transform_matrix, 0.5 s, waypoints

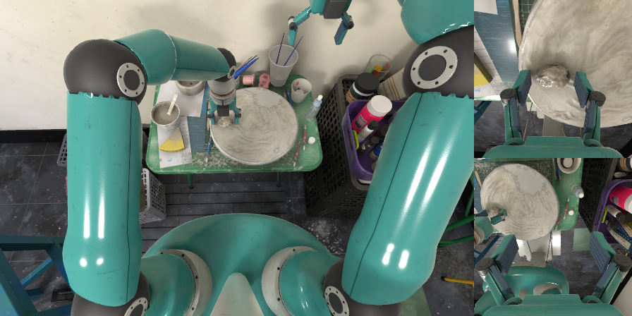R 577 -191 335, 0 0 -100, 0 -100 0, 96. L 524 28 89, 0 0 -100, 0 -100 0, 62. Camera 119 -1 736, 39 -1 -92, -2 -100 0
right matrix: 1.000 0.000 -0.002 0.577 0.000 -1.000 0.000 -0.191 -0.002 0.000 -1.000 0.335; gripper: 0.096
left matrix: 1.000 0.001 0.001 0.524 0.001 -1.000 0.004 0.028 0.001 -0.004 -1.000 0.089; gripper: 0.062

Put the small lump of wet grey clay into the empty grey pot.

right matrix: 1.000 0.000 -0.001 0.577 0.000 -1.000 0.000 -0.191 -0.001 0.000 -1.000 0.335
left matrix: 1.000 0.001 0.002 0.524 0.001 -1.000 0.004 0.028 0.002 -0.004 -1.000 0.086; gripper: 0.030
